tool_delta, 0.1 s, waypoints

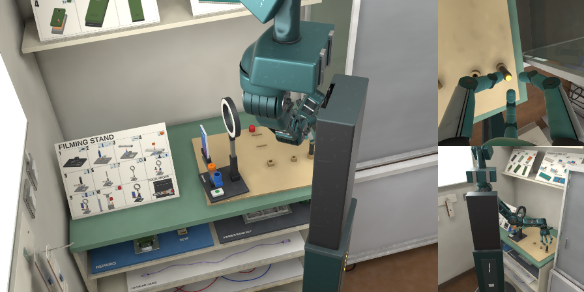R 287 1253 1544, 32 94 13, 86 -22 -46, 34, tips 0 -25 153, 21 12 153, -22 13 152. Base. Camera 1375, -4 64 77, 100 7 0

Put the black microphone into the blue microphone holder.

R496497514501500500501t500499500i500501500m500500500 B501500500
